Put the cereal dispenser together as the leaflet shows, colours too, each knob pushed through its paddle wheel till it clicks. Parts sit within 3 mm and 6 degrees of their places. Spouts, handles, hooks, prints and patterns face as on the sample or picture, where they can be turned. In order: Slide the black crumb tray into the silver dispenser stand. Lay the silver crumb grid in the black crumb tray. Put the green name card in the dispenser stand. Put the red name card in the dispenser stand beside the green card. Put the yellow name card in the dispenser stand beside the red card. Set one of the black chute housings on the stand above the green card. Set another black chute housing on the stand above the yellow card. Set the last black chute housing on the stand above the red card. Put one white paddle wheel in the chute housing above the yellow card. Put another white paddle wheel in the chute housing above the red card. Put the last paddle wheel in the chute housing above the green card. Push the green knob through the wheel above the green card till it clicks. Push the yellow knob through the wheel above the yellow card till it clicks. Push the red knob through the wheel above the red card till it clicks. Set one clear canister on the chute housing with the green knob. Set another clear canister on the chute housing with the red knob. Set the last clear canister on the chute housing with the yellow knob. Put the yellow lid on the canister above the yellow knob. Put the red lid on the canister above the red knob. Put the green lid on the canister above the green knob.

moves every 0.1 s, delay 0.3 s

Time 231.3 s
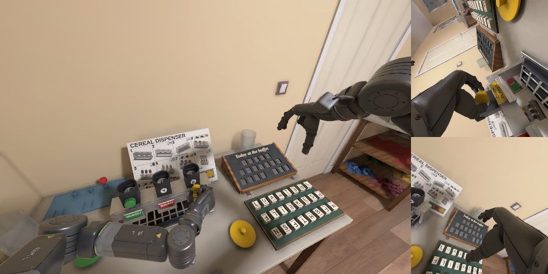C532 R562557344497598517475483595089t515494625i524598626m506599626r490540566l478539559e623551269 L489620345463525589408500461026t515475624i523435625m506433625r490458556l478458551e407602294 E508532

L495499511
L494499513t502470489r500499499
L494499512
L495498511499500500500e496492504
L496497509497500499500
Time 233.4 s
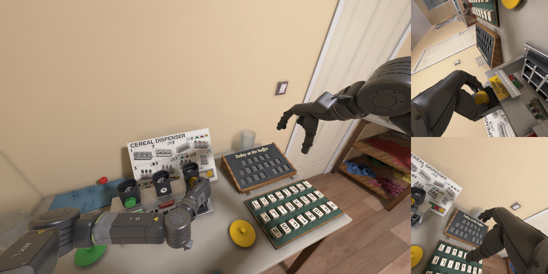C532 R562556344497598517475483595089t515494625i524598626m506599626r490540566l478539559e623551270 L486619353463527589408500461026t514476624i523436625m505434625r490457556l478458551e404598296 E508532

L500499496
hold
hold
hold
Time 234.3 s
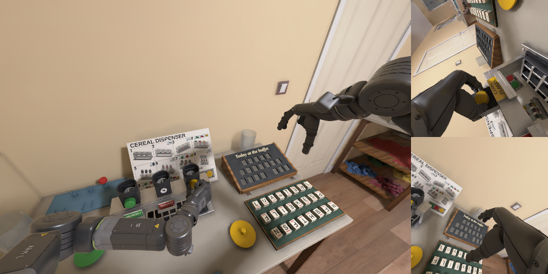C532 R562556344497598517475483595089t515494625i524598626m506599626r490540566l478539559e623551269 L487620352463525589408500461027t514477624i523435626m506434625r490457556l478458551e405599295 E508532

L499499499t500501500i499497500m500497500
L501499494t501506500i500492500m500492500r500501504l500501503
L503498488t501510500i501487500m500488500
L506496478500499500500t501508500r500502506l501502506e507505501
L506490472499498498500t500504500r500501504l500501503
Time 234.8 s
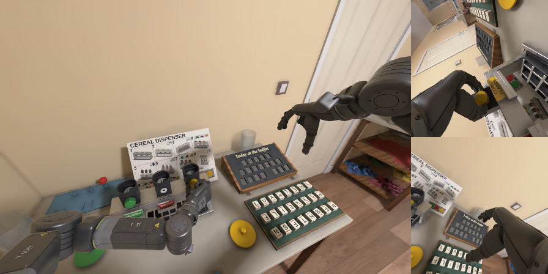C532 R562556344497599517475483595089t515494625i524598626m506599626r490540566l478539559e623551269 L487620351462525589408500461036t514480624i522430626m506428625r490458556l478459552e405600295 E508532

L497474475496496495500i501498499r500500504l500500503
L484460485493493491500r500500503l500500502
L471456494491491489500t500499500
L462462501491490489500r500500502l501500501e476478500
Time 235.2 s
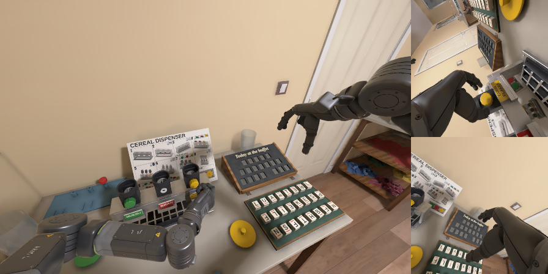C532 R562556344497598517475483595089t515494625i524598626m506599626r490540566l478539559e623551269 L488616342461528588409502459054t515488624i523419626m506419625r490459563l478460557e407601295 E508532

L454471508492491489500r500500502l501500501
L450480514492491490500
L448487516492492490500l500501501
L447488517493492491500
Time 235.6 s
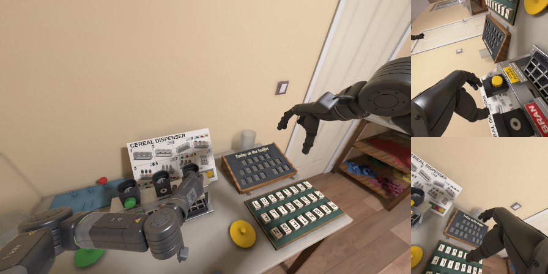C532 R562556344497598517475483595089t515494625i524598626m506599626r490540566l478539559e623551269 L474601341456545578416510447053t515487624i524419625m506419625r490459566l479460559e398593294 E508532

L447489517493492491500
L447489517493492490500
L447490518492492490500
L447492518492492490500
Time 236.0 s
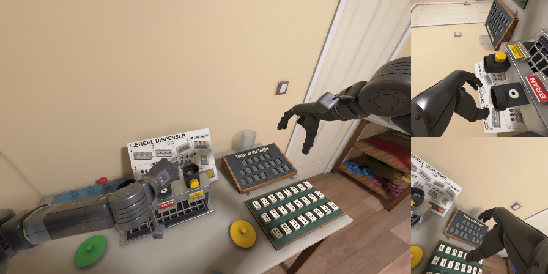C532 R562556344497598517475483595089t515494625i524598626m506599626r490540566l478539559e623551269 L453597348455559567424515437053t515487624i524419625m506419625r490459566l478461560e381582282 E508532

L448498518492492490500
L449506519492491489500
L452515520492491489500
L454521520492491489500
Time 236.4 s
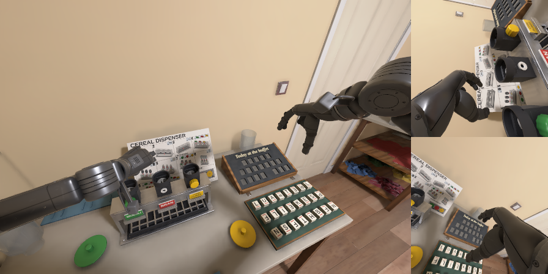C532 R562556344497598517475483595089t515494625i524598626m506599626r490540566l478539559e623551269 L432595355458572555434517427053t515487624i524419625m506419625r490459566l478461560e370569269 E508532

L456526520491491489500
L457529519491491489500
L458530519491491489500
L458530519492491490500e502502505
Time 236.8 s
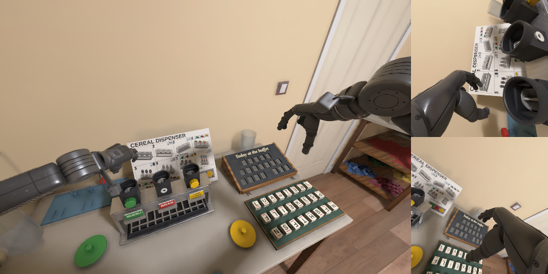C532 R562556344497598517475483595089t515494625i524598626m506599626r490540566l478539559e623551269 L412603362464584541447518417053t515487624i524419625m506419625r490459566l478461560e367565263 E508532

L458529519492491490500
L459528519492491489500
L459530519491491489500
L458530520491491489500
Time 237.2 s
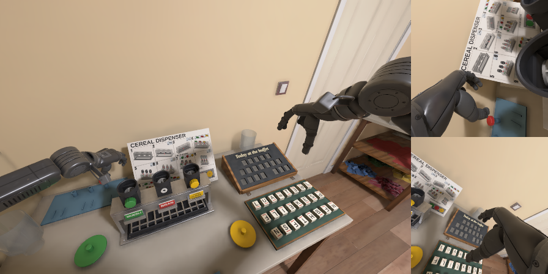C532 R562556344497598517475483595089t515494625i524598626m506599626r490540566l478539559e624551269 L395616370473593526461514409053t515487624i524419625m506419625r490459566l478461560e367566264 E508532

L457530520492491489500
L457528519492491490500
L461526517493492491500
L466523515494493492500
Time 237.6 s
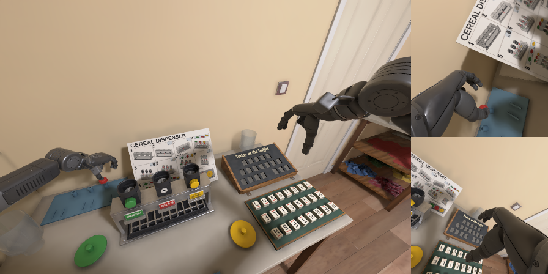C532 R562556344497598517475483595089t515494625i524598626m506599626r490540566l478539559e624551269 L378629377487599511474508404053t515487624i524419625m506419625r490459566l478461560e372573272 E508532

L476516510495495495500
L486510505497496497500
L493503501499498499500
hold
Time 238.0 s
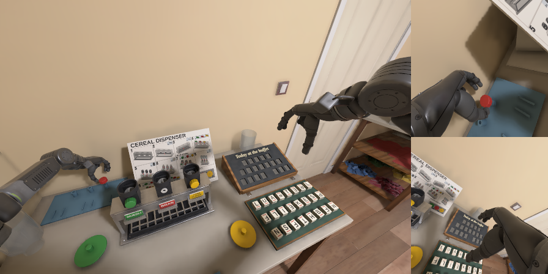C532 R562556344497599517475483595089t515494625i524598626m506599626r490540566l478539559e624551269 L365640383499600501484501401053t515487624i524419625m506419625r490459566l478461560e383579286 E508532

L500498499
hold
hold
hold
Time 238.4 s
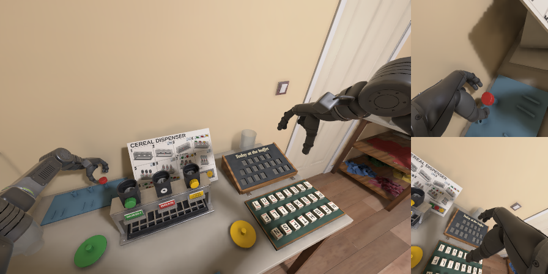C532 R562556343497598517475483595089t515494625i524598626m506599626r490540566l478539559e624551269 L363641383500600500485500401053t515487624i524419625m506419625r490459566l478461560e385579289 E508532

hold
hold
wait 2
L502497498
hold
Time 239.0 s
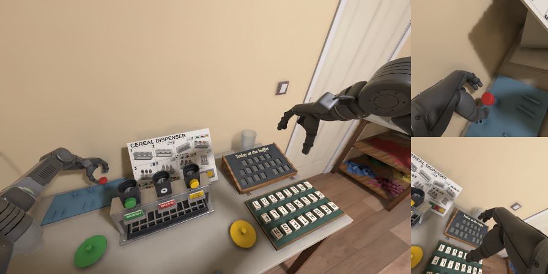C532 R562556344497599517475483595089t515494625i524598626m506599626r490540566l478539559e624551269 L363641383500600500486500401053t515487624i524419625m506419625r490459566l478461560e385579289 E508532

hold
hold
L501502499t500497500i500503500m500503500
L501506499t500495500i500505500m500505500
L502512499t500495500i500505500m500505500
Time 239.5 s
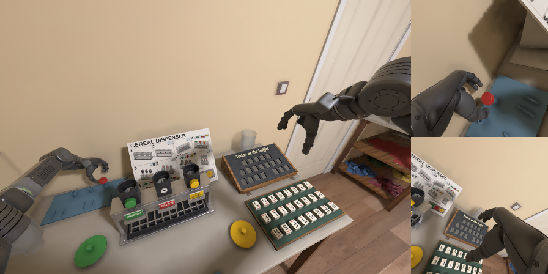C532 R562556344497599517475483595089t515494625i524598626m506599626r490540566l478539559e624551269 L363641383500600500486500401053t515487624i524419625m506419625r490459566l478461560e385579288 E508532

L502515500t500496500i500505500m500505500
L501514500t500496500i500504500m500505500
L501509499t500496500i500504500m500505500
Lt500496500i500504500m500505500
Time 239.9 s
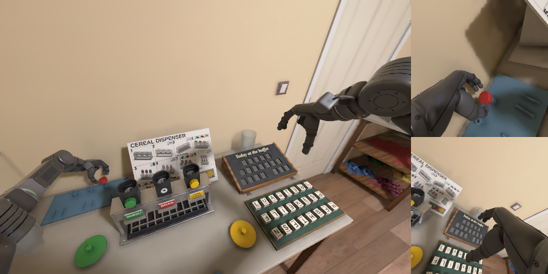C532 R562556344497599517475483595089t515494625i524598626m506599626r490540566l478539559e624551269 L364644383500600500485500401044t515483624i524424625m506424625r490459566l478461560e386580289 E508532

Lt500496500i500504500m500505500
Lt500496500i500504500m500505500
Lt500496500i500504500m500502500
Lt500501500i500504500m500500499
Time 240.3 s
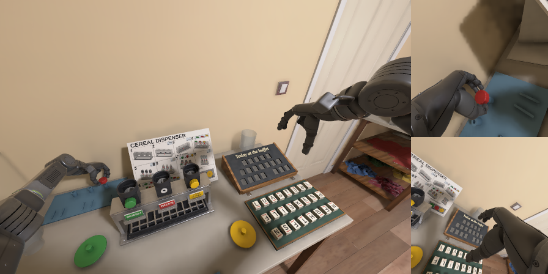C532 R562556344497599517475483595089t515494625i524598626m506599626r490540566l478539559e624551269 L364648383500600500485500401033t515478624i524429625m506430625r490459566l478461560e388582291 E508532

Lt500495499i500501500m500504499
Lt501483496i499506499m500510497r500500497l501499498
Lt502476493i499509497m500512496
Lr500500497l501500497
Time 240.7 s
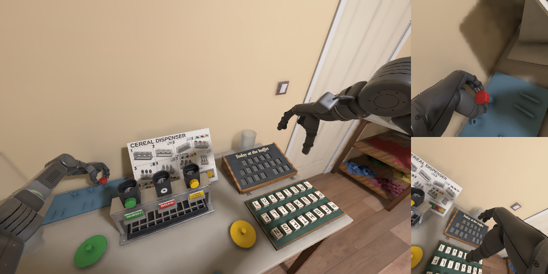C532 R562556344497599517475483595089t515494625i524598626m506599626r490540566l478539559e624551269 L364648383500600500486500401030t515478625i524432625m506432625r490459566l478461560e388582291 E508532

Li498510497m500513495r500500497l500500498
Ll500500498
L501495499r500500497l500500498
L501490499
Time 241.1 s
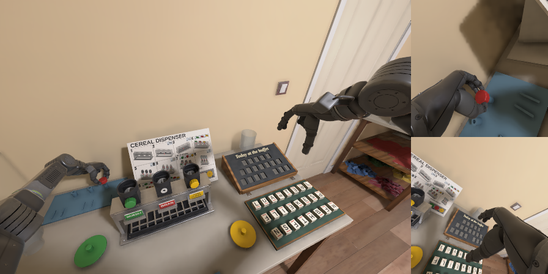C532 R562556344497599517475483595089t515494625i524598626m506599626r490540566l478539559e624551269 L364648383500600500486500401027t515475624i524433625m506433625r490459563l479461556e388582291 E508532

L501482499r500500497l500499498
L501473499
L507468497501501501500r499499497l500499498
L520469493503502501500e475487476
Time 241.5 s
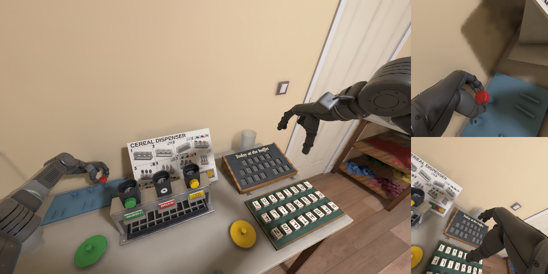C532 R562556344497599517475483595089t515494625i524598626m506599626r490540566l478539559e624551269 L364645383500600500486500401027t515475624i524433625m507433625r491460560l479460554e387581289 E508532

L533472488504504502500
L542475484505505503500t501477493i499511497m499513495r500499499l500499499
L549474483507506503500t502474492i499512497m499515495
L552475482507507503500t502471490i498514496m499516494r500499499l500499499
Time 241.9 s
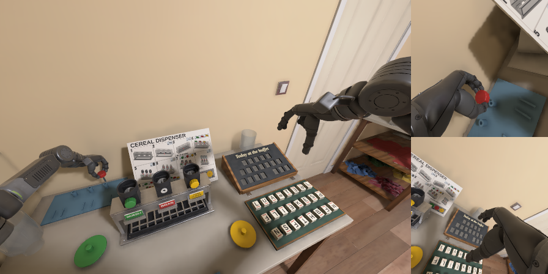C532 R562556343497599517475483595089t515494625i524598626m506599626r490540566l478539559e624551269 L368635382498600503484502401027t515475624i524433625m507433625r490459557l478459552e381577284 E508532

L552475483507507503500t503469489m499517493r500499499
L552475483507507504500
L550475483507507503500
L550475483507506503500
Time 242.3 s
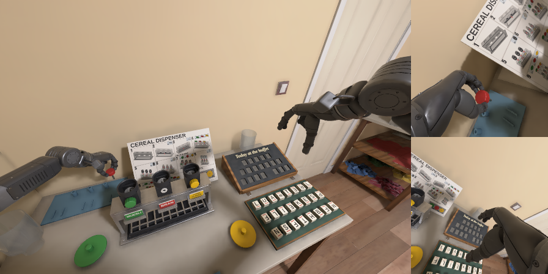C532 R562556344497599517475483595089t515494625i524598626m506599626r490540566l478539559e624551269 L387625376493599512475510404026t515475624i524433625m506433626r490458556l478458551e372572272 E508532

L550475483507506503500t502472490i498513496m501515494
L550475483506506504500t502471490
L550476484506507504500t502472490
L551477485507507503500t501477493i499510497m500513495
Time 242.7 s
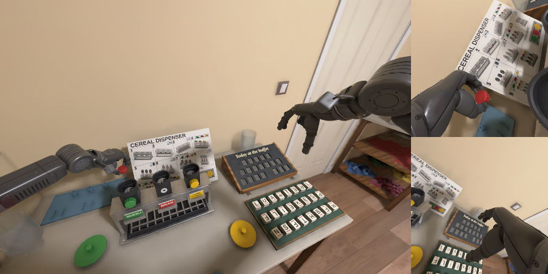C532 R562556344497599517475483595089t515494625i524598626m506599626r490540566l478539559e624551269 L410614369489596524465519408026t515474624i523433625m505433626r490457556l478458551e369568267 E508532

L551478486507506503500t501478493m499512495e507505514
L551477487507506504500
L551477487506506504500
L551478487506506504500t501478494
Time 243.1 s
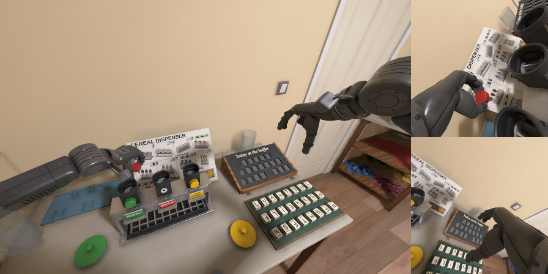C532 R562556344497599517475483595089t515494625i524598626m506599626r490540566l478539559e623551269 L427606365487594533457524413026t515475624i524433625m506433626r490457556l478458551e370569269 E508532

L551478487507506504500
L551479487507507504500
L551478486507507503500
L550478486507506503500e531506533
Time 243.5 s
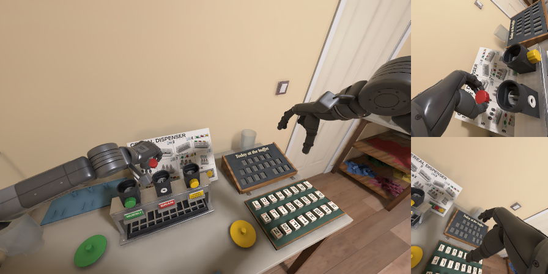C532 R562556344497599517475483595089t515494625i524598626m506599626r490540566l478539559e623551269 L450596360484589544447530420026t515475624i524433625m505433625r490457556l478458551e377574281 E508532

L551480486507506504500
L551482486507506504500
L552485484506507504500
L552488482507507504500
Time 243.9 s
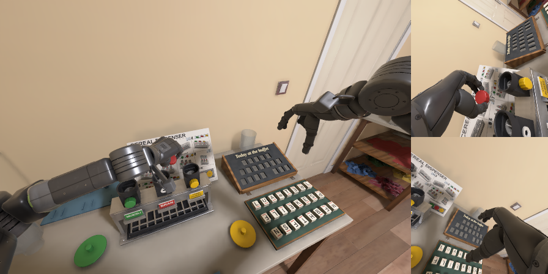C532 R562556344497598517475483595089t515494625i524598626m506599626r490540566l478539559e623551269 L471588355484583554439534429026t515475624i524434625m505433625r490457556l478458551e390578295 E508532

L552492480507506504500e547502527
L552496480507506504500e548501523
L552498479507506504500e550501520
L551499479507506504500e551502516
